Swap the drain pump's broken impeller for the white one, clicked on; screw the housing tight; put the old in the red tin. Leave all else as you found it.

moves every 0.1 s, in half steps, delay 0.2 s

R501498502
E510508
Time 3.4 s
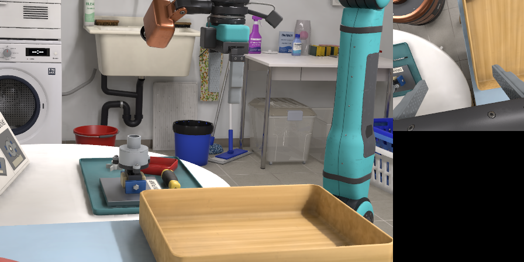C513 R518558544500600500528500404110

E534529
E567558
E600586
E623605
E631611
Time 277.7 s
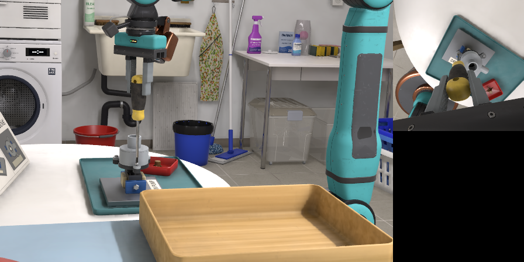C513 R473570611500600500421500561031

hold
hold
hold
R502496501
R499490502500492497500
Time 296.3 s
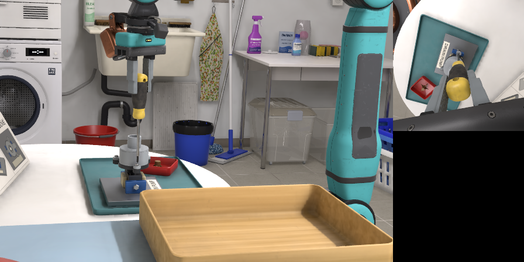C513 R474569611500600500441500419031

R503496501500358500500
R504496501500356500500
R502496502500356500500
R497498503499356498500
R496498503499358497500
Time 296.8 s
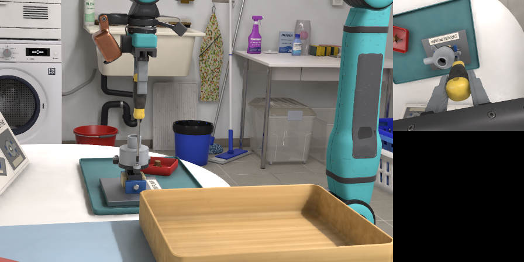C513 R474569611499600500546501411031

R499498504498358499500
R501498502500358500500
R503496501500358500500
R500498500500358500500
R502498500500356500500
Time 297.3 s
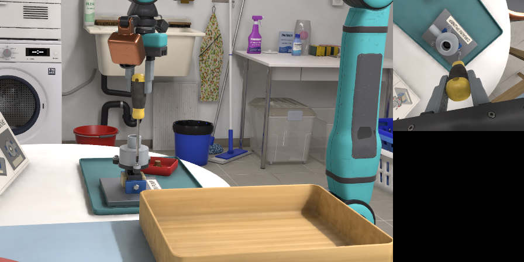C513 R473569612500600500598500482031

R502498500500360500500
R502504501500392500500
R502512501500440500500
R500512500501512498500
R503508503500574500500
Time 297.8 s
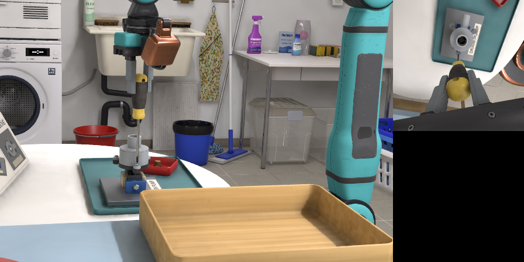C513 R473569612500600500574500567031

R500506500501616499500
R503504502500636500500
R502504501501642498500
R503504503500644500500
R504504502500646500500
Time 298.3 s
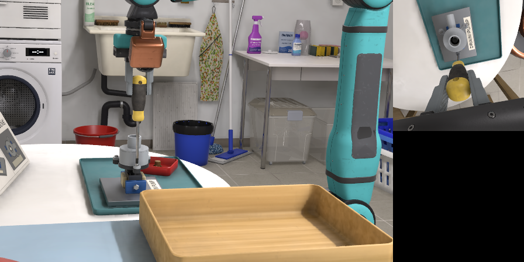C513 R473570612500600500599500517031

R504504499502646500500
R504504499502646499500
R503504498502644499500
R501504499501644499500
R504504501500644500500
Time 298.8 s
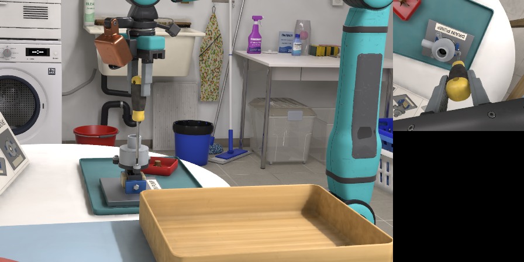C513 R473570612500600500566500425031

R504504500500646500500
R504504501500646500500
R500504496502646498500
R499504496502646498500
R499504498501644497500
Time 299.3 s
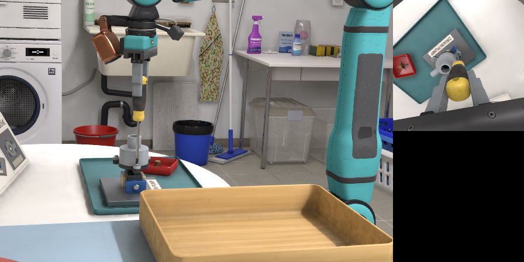C513 R474570612499600500462499407031

R503504501500644500500
R503504500500644500500
R502504501500646500500
R498504499501646498500
R498504500500646498500
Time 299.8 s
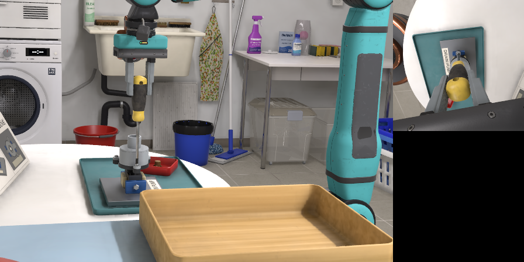C513 R473570611499600500401500483031

R502504500500646500500
R500504502500644500500
R501498502500616500500
R500490503499572498500
R503488500500506500500
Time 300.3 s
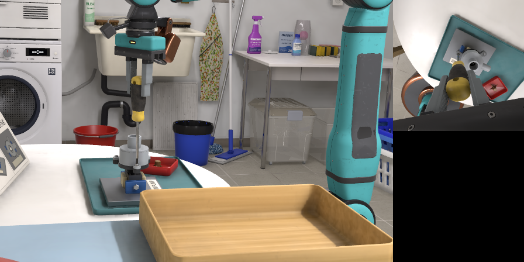C513 R473570611500600500431500573031

R503488500500440500500
R504492501499392502500
R503496500500368500500
R504496499500360500500
R504496498500358500500
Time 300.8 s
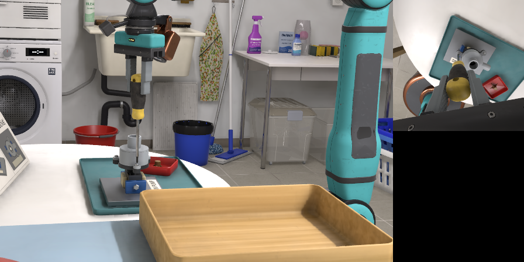C513 R473569611500600500415500553031

R504496499500358500500
R502498500500358500500
R506498501500358502500
R506498502499356502500
R505496503499356502500
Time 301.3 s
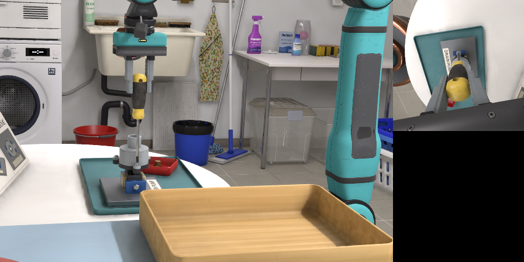C513 R473569611500600501415501448031

R503496503500356500500
R501498502500358500500
R503498501500358500500
R502498502500358500500
R504496502500358500500
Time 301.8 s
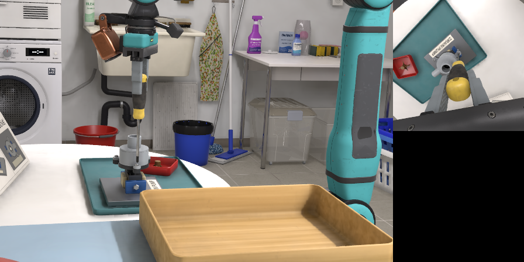C513 R474569611500600501499501400031

R497496504498356498500
R497498503499356497500
R499498504498356499500
R501498501500358500500
R503496501500358500500
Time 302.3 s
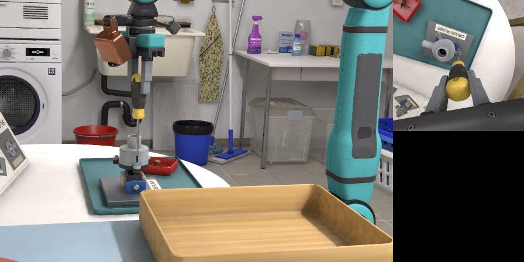C513 R473569612500600500579500438031

R500496500500358500500
R500498502500358500500
R502498502500358500500
R502498500500378500500
R502498501500420500500
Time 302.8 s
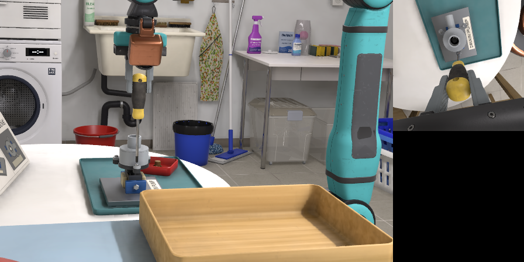C513 R473569612500600500594500534031

R498498499501460498500
hold
hold
hold
R503504500
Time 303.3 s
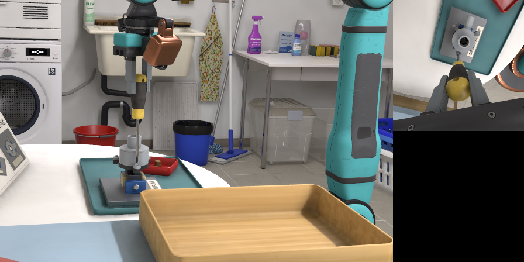C513 R473569612500600501570499572031

R506512503499506501500
R506512503499544501500
R504506504499588501500
R504504501500624500500
R501504498501638498500
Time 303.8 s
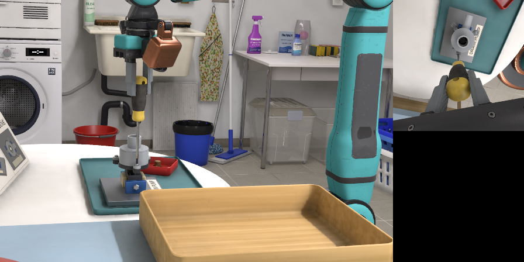C513 R473570612499600500582501557031

R502504501501642498500
R504504501500644500500
R504504500500644500500
R502504498502644500500
R503504497502644499500
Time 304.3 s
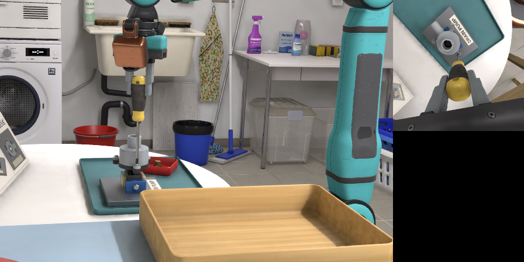C513 R473570612500600500596500473031

R501504497502644499500
R503504500500644500500
R503504499500644500500
R502504501500644500500
R502504500500644500500
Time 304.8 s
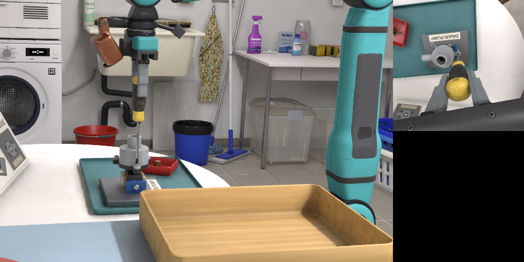C513 R473570611500600500528500404031

R502504500500644500500
R502504500500646500500
R501504497502646499500
R497504500500644497500
R497504500500644497500
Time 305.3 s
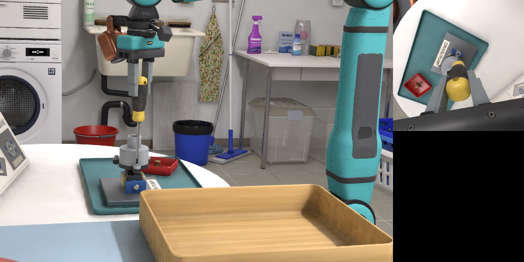C513 R474570611499600500426499433031

R503504499500644500500
R502504501500644500500
R502504500500644500500
R498504500500644498500
R498502501499642498500
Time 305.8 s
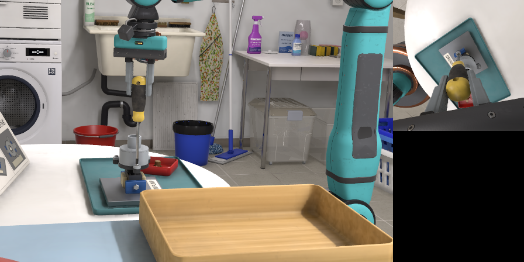C513 R473570611499600500404499527031

R499496503499608498500
R500490503
R503488500500490500500
R503488500500428500500
R504492498500384500500
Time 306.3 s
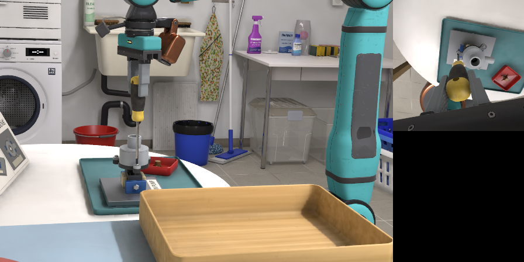C513 R473570611500600500439500579031

R504496499500366500500
R503498498500360500500
R502498499500358500500
R502496500500358500500
R506496502500358502500
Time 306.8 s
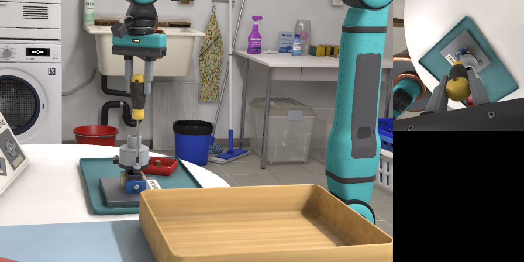C513 R473569611501600500400501502031

R508496501500358502500
R507498503499356502500
R503498502500356500500
R501498501500356500500
R499496503499358498500
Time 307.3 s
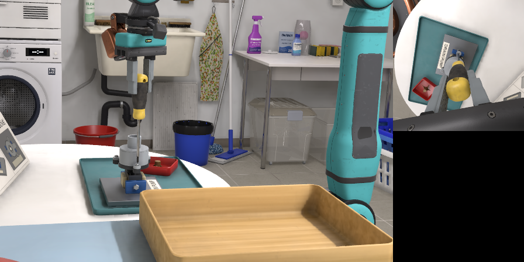C513 R474569611500600501437500422031

R501496502499358498500
R502498502500358500500
R502498504498358500500
R501498504498358500500
R500496504498358499500
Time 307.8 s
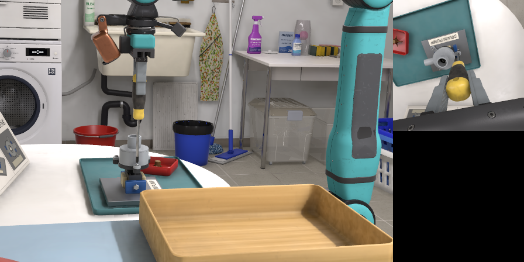C513 R474569611500600500542500409031

R502498501500356500500
R501496501500356500500
R500498500500356500500
R500498500500358500500
R500498500500358500500
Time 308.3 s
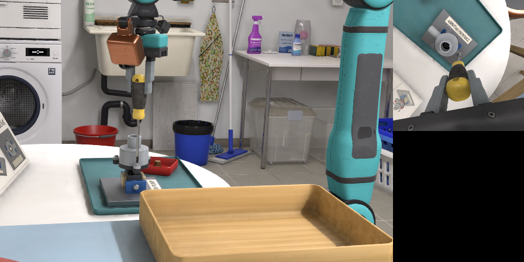C513 R473569612500600500599500488031

R502496500500358500500
R502502501500384500500
R502512501
R500516500501496498500
R501510501500560500500
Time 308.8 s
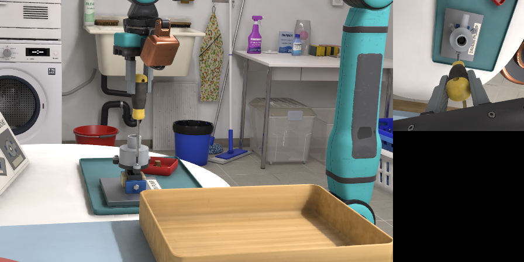C513 R473570612500600500573500569031

R500506500501606499500
R503506502500632500500
R503506502500640500500
R503506503500642500500
R504506499502642500500
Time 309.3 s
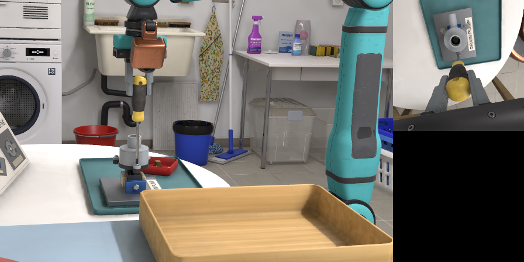C513 R473570612500600500598500522031

R504506498502642500500
R504506499502642499500
R504506500500642500500
R503506500500642500500
R504506501500644500500
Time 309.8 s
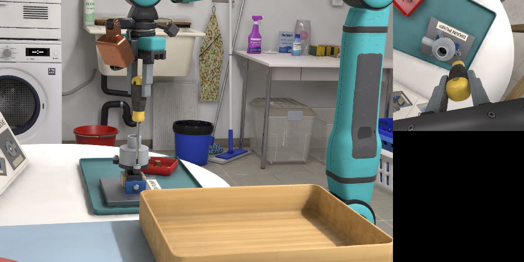C513 R473570612500600500572500430031

R501506498501644498500
R500506500501642498500
R502506500500642498500
R502506498502642500500
R501506498502642499500
